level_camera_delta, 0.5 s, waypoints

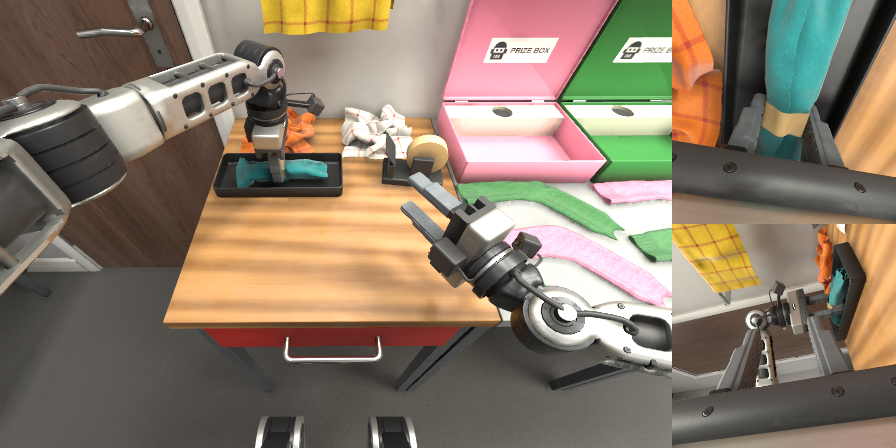R 110 304 286, -53 0 85, 0 100 0, 46. L -119 419 473, -1 100 0, 0 0 -100, 36. Base. Head 0 52. Camera 1249, 0 79 62, 100 0 0

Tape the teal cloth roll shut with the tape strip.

R500500500 L500507500500500500494
